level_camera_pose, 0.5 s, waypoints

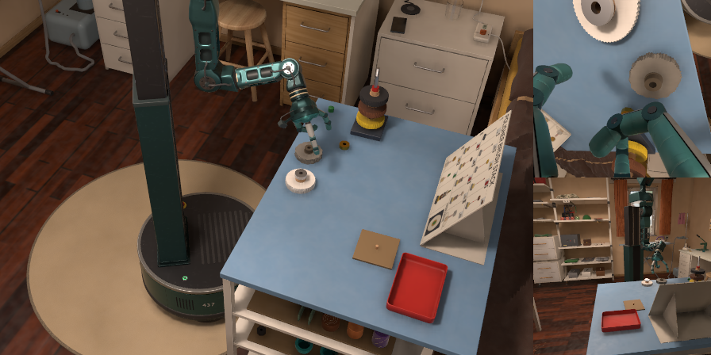R 165 1429 1623, 28 95 -9, -14 14 98, 95, tips 0 -71 152, -19 -11 99, -65 37 153. Base. Camera 1545, 1 70 71, 100 -1 0
R541857656528595491486514598095t500500500i500500500m500500500 B500500500

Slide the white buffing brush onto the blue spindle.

R525870636524596483510515598094i500500501
